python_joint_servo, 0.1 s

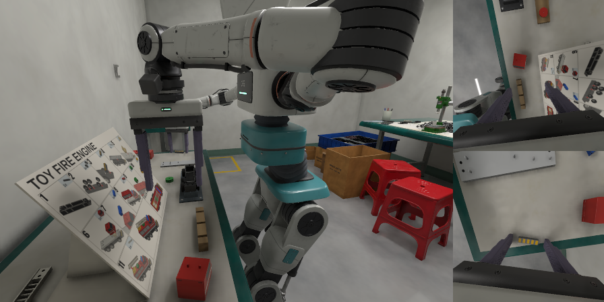R joints 40 75 -49 90 -102 82 -62, 416 -499 14, 0 0 -100, 96 -29 0, 84. L joints 119 71 -108 117 -77 95 -44, 379 331 202, 0 0 -100, 100 1 0, 90. Torso joints 356. Base. Camera 339 745 395, -16 -94 -30, -98 17 -1
right.servo_j([0.698, 1.310, -0.851, 1.570, -1.774, 1.438, -1.080])
right.gripper.move(0.084)
left.servo_j([2.076, 1.242, -1.879, 2.051, -1.352, 1.655, -0.772])
left.gripper.move(0.090)
torso.move(0.356)
base.move(0.000, 0.000, 0.000)

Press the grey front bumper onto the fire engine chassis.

right.gripper.move(0.044)
